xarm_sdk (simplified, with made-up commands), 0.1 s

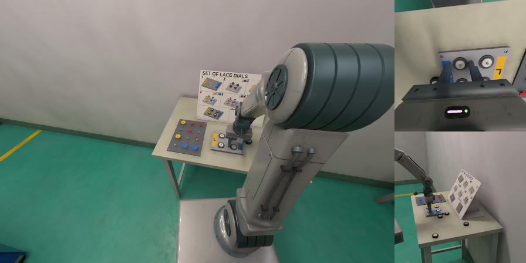R 396 -60 30, 0 0 -100, 23 97 0, 41. Base. Camera 2 147 582, 67 -3 -74, -4 -100 0
arm.set_servo_cartesian([395.7, -59.9, 30.3, -179.9, 0.1, 166.8])
arm.set_gripper_position(318)
base.move(0.0, 0.0, 0.0)

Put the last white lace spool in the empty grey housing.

arm.set_servo_cartesian([396.2, -60.1, 30.0, -179.9, 0.2, 166.6])
arm.set_gripper_position(323)
